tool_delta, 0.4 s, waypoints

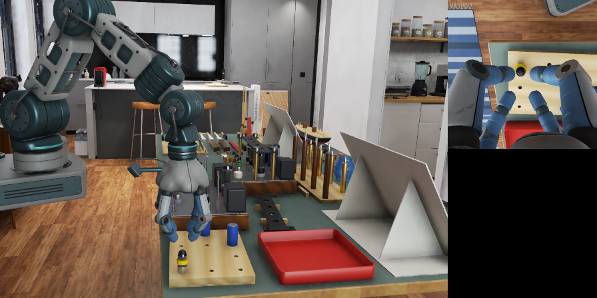R -81 353 818, 0 100 0, 58 0 81, 36, tips 0 -28 157, 28 0 157, 0 28 157, -28 0 157. Base. Camera 470, 0 21 98, 100 -2 0

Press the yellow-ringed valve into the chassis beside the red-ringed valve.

R498498510500499500499t500500500i500500500m500500500r500500500 B500500500
